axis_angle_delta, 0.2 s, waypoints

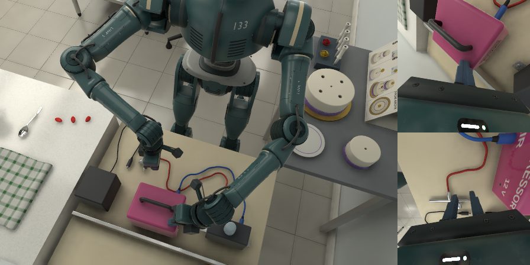R 450 -112 78, 1 1 -100, 98 20 1, 27. L 639 10 130, 14 -58 -80, -18 78 -60, 0. Base. Camera 827 100 1071, -47 -9 -88, -26 96 4

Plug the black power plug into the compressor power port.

right position: -0.1 -1.8 -0.1; rotation: 0.27 0.00 -0.96 20.2
left position: 0.2 0.0 -0.4; rotation: 0.61 -0.50 0.62 0.3; gripper: 0.0
